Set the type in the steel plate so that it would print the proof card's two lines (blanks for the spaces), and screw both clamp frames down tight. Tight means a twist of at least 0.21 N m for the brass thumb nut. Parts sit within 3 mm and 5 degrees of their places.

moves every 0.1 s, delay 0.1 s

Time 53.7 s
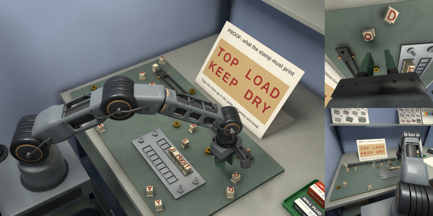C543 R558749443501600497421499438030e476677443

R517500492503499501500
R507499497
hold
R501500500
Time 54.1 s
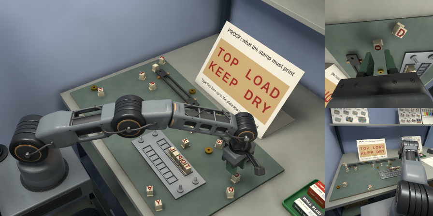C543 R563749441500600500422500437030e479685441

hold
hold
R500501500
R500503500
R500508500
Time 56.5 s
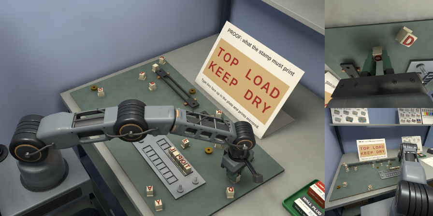C543 R563757441500600500422500437019e480688441

R477467513500501500500
R464474520500502500500
R453486526500503500500
R446495530500503501500
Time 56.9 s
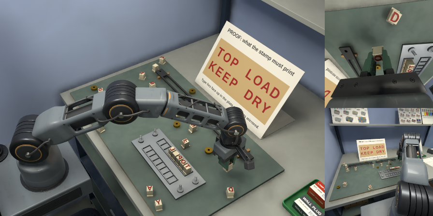C543 R551746448501600500421501439019e469664445

R441498532500503501500
R440500533500504501500
R441501533500504501500
R446501530500503501500
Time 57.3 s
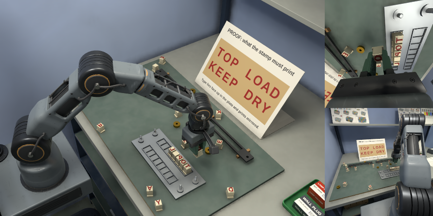C543 R526745463501600500418501443019e452648450

R453501526500502501500
R468501518500502501500
R484500510
R495500504
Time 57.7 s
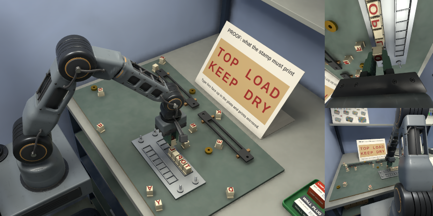C543 R508745473500600499416500446019e444642453

hold
R500500501
hold
R500500500
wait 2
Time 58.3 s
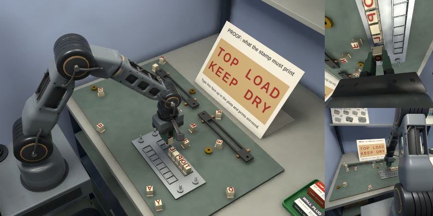C543 R508745473500600500416500446019e444642453

R500502500
R500505500
R499512500
R499517500
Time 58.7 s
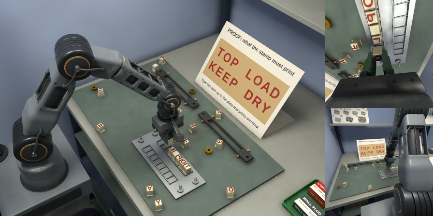C543 R507748473500600500416500446019e445643454

R500517500
R500515500
R500511500
R500507500
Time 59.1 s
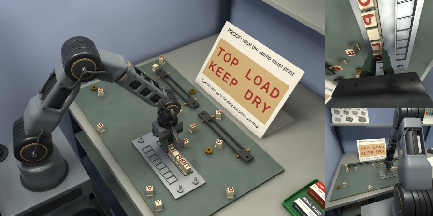C543 R507755473500600500416500446019e448646455

R500505500
R500503500
R500502500
R500501500499500500500
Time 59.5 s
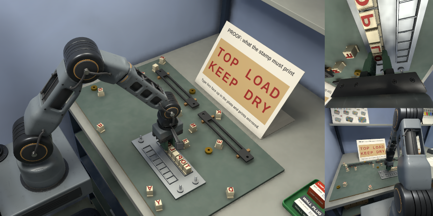C543 R507756473500600500416500446019e449646455

hold
R500501500500500500500
R500501499500500500511
hold
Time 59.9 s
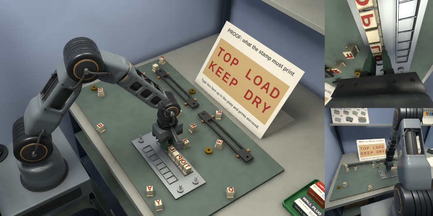C543 R507756473500600499416500446019e449646455

hold
R500501500
R500499500
R500495500
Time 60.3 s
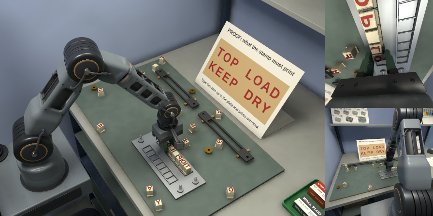C543 R507756473500600499416500446030e449646455

R499490498500499500500
R497485490500493500500
R494483478500486500500
R490488461501476500500
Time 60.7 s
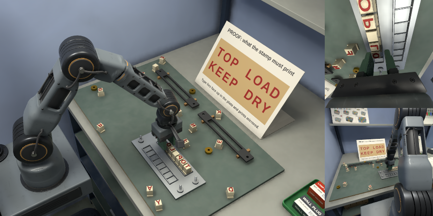C543 R506750468500600499422500437030e445643452

R486496446501466500500
R484500438500460500500
R483500436499458500500
R484500441499462500500
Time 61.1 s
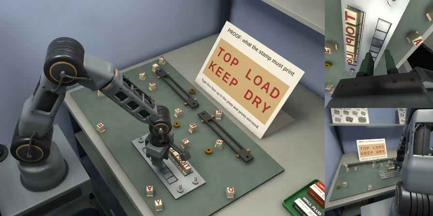C543 R499749443500600500469500405030e439638441

R487500450500468500500
R491501467500478500500
R495501483499489500500
R499500493499496500500
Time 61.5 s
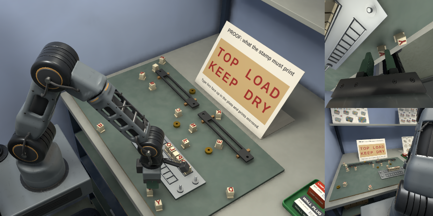C543 R494749427500600501503501400030e436637435

hold
R500500500
hold
hold
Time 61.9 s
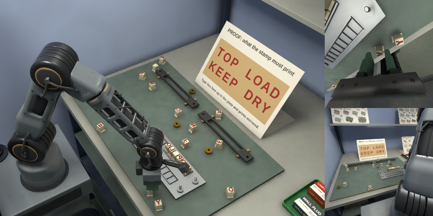C543 R494749427500600500504500400030e436637435

hold
R500501500
R500503500500499500500
R500508500
R500513500
R500516500
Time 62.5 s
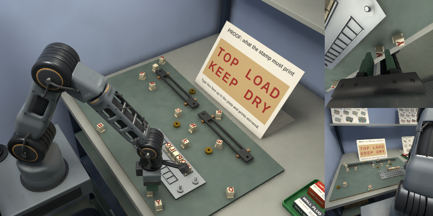C543 R494752427500600500504500400030e439638435

R501516500
R500512500
R500507500
R500504500
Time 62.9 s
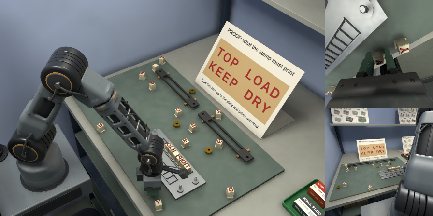C543 R495758427500600500504500400030e443641434

R500501500
hold
R500500500500500500470
hold
hold
